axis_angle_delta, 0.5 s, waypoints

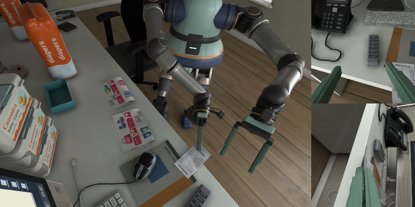R 622 75 17, 94 2 -35, 35 -15 93, 2. L 703 164 142, 72 -32 -61, -41 -91 -1, 80. Camera 944 -69 645, -63 -8 -77, -18 98 4

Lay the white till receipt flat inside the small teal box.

right position: 1.8 -3.8 10.3; rotation: 0.69 0.70 -0.16 33.6; gripper: 0.6
left position: 0.0 0.0 0.0
